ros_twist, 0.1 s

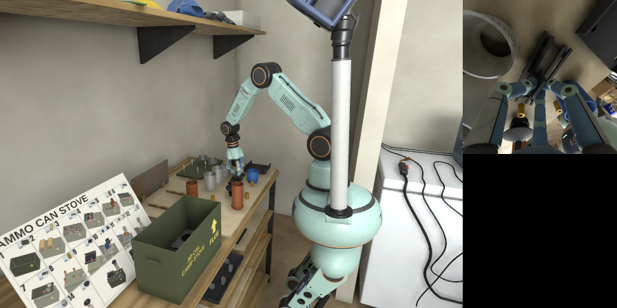R 423 -205 49, -16 -2 -99, -98 -8 16, 0, tips 0 -13 145, 5 3 146, -5 3 146. Base. Camera -66 1107 659, 35 -87 -34, -93 -37 0

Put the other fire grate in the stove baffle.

twist: {linear: {x: -0.001, y: 0.005, z: 0.112}, angular: {x: 0.00, y: 0.00, z: 0.04}}
gripper: {position: 0.035}
thumb: {thumb_x: 0.000, thumb_y: 0.000, thumb_z: 0.000}
index: {index_x: 0.000, index_y: 0.000, index_z: 0.000}
middle: {middle_x: 0.000, middle_y: 0.000, middle_z: 0.000}
cmd_vel: {linear: {x: 0.000, y: 0.000}, angular: {z: 0.00}}
